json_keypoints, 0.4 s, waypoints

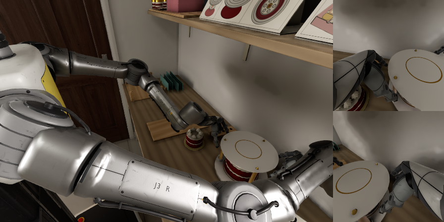R 760 -426 144, -11 54 -83, 98 22 1, 66, tips 10 -4 134, 16 108 135, 7 47 80, -11 44 72. L 699 -205 149, 18 -49 -86, -95 -32 -1, 62, tips 10 3 134, 16 -105 135, 7 -47 79, -11 -43 70. Base. Camera 178 -530 709, 44 69 -58, 84 -55 -2
{"right": {"points": [773.2, -491.0, 244.1, 718.1, -435.1, 143.7, 801.7, -416.3, 144.8], "thumb": [9.6, -4.4, 133.8], "index": [16.3, 108.0, 135.1], "middle": [6.8, 47.0, 79.8], "ring": [-10.6, 43.9, 71.8]}, "left": {"points": [677.4, -146.9, 251.6, 659.6, -218.5, 148.4, 737.6, -192.0, 149.4], "thumb": [9.9, 2.6, 133.8], "index": [16.3, -105.0, 135.5], "middle": [6.8, -47.2, 79.0], "ring": [-11.1, -43.5, 70.2]}, "base": [0.0, 0.0, 0.000]}

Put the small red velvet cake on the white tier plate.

{"right": {"points": [779.7, -507.6, 267.6, 721.4, -452.6, 167.1, 811.4, -432.3, 168.4], "thumb": [9.1, -10.6, 132.8], "index": [16.3, 112.6, 134.1], "middle": [6.9, 47.0, 79.9], "ring": [-10.6, 43.9, 71.9]}, "left": {"points": [673.3, -129.2, 274.8, 650.5, -202.4, 171.6, 738.2, -172.7, 172.7], "thumb": [8.3, 10.2, 132.8], "index": [16.0, -112.1, 134.4], "middle": [6.8, -47.2, 79.8], "ring": [-11.1, -43.5, 71.0]}}
